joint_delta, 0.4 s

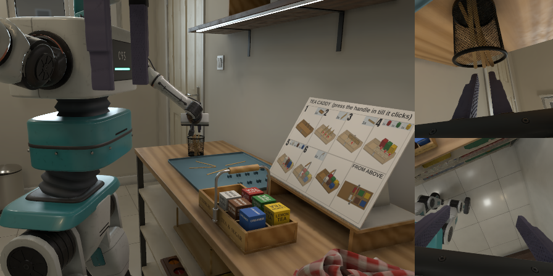R joints 164 75 -124 117 124 -115 45, 288 -359 417, 0 0 -100, 0 -100 0, 128. L joints 85 102 -122 101 21 -77 -54, 217 788 127, -9 86 -50, -99 -11 0, 20. Torso joints 400. Base. Camera 454 -798 432, -11 97 -21, 99 11 1

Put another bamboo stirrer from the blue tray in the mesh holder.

R500501500500500500500500 L506516529513512486467516 B500500500
